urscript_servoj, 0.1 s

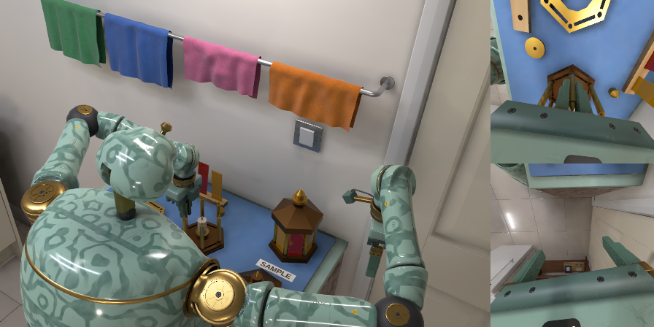R joints 128 76 -99 104 -132 140 -126, 410 -434 273, 0 -1 -100, 98 20 0, 110. L joints 108 35 -109 113 119 -89 9, 436 137 96, 0 0 -100, 100 -5 0, 11. Torso joints 318. Base. Camera -446 -561 1119, 70 39 -60, 52 -86 4
servoj([2.2391, 1.3337, -1.7236, 1.8118, -2.3010, 2.4353, -2.2070]) # right
rq_move(0) # right
servoj([1.8911, 0.6144, -1.9019, 1.9649, 2.0814, -1.5580, 0.1559]) # left
rq_move(230) # left
set_torso([0.318])
set_base([0.000, 0.000, 0.0000])

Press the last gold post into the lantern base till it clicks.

servoj([1.8729, 0.6139, -1.9056, 1.9627, 2.0585, -1.5477, 0.1547]) # left
rq_move(255) # left
